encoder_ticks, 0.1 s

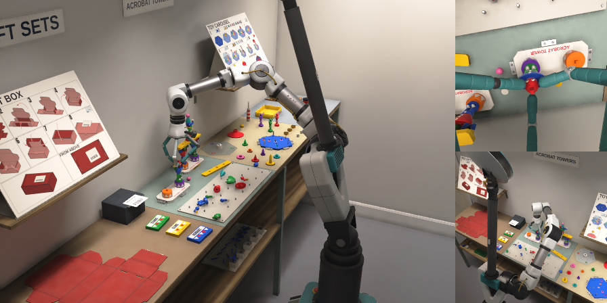R joints 148 10 -136 70 -40 74 169, 693 -1 84, 1 1 -100, 68 74 2, 22, tips 0 -15 165, 17 9 166, -15 10 167. Torso joints 126. Camera -228 1682 1002, 35 -84 -40, -92 -39 0
3727,2164,496,2845,1596,2896,3973,22,0,-15,165,17,9,166,-15,10,167,126

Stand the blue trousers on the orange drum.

3739,2162,503,2833,1601,2917,3962,30,0,-21,166,20,11,167,-20,12,167,126
